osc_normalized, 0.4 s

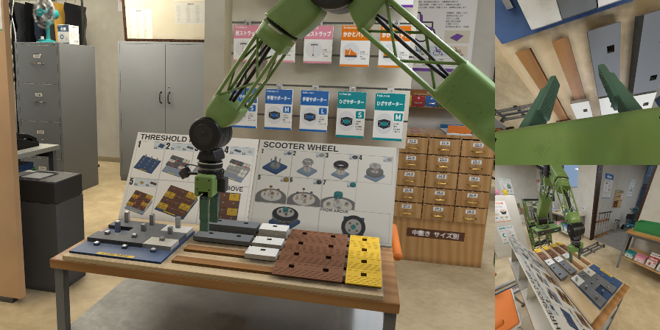R 881 -92 81, 1 0 -100, 1 -100 0, 70. Base. Camera 491 1097 478, 23 -95 -19, -97 -24 3

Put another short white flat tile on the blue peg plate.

[-0.577, 0.080, -0.001, 0.000, 0.000, 0.000, -0.35, 0.000, 0.000, 0.000]
